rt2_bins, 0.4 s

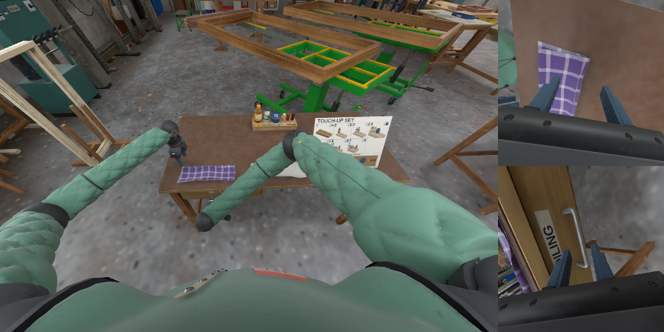R 552 148 779, 71 -14 -69, -70 0 -72, 32. L 758 340 932, 0 0 -100, 100 -2 0, 65. Base. Head -3 52. Camera 140 3 1640, 61 -3 -79, -5 -100 0

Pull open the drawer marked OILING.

0 151 123 104 128 128 128 182 128 128 128 128 128 128 104 128 128 128 128 128
